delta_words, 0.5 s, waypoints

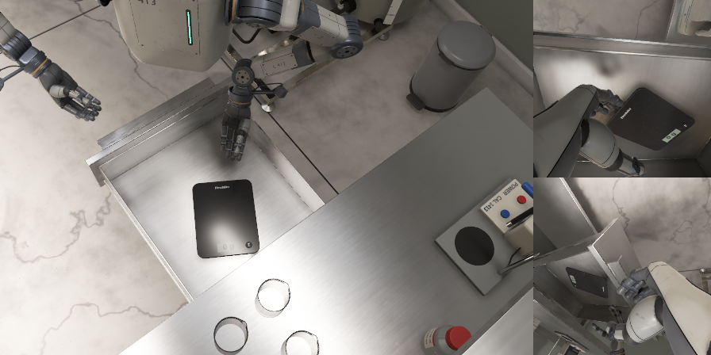R -344 1134 674, 89 0 -45, -2 100 -5, 44, tips 15 17 125, 21 76 125, 4 76 125, -13 77 122, -28 79 110. L 32 1234 615, -14 35 -93, -4 -94 -34, 91, tips 15 6 124, 21 -99 126, 4 -102 125, -12 -99 122, -28 -100 105. Camera 2018, 8 91 41, 100 -9 0

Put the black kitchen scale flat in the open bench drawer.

R right 0 open 1t500500500i500501499m500500500r500500500l500500500 L right 1 up 83 tipnear 12 tipleft 2 close 1t500500500i500500500m500502500r500500500l500500500
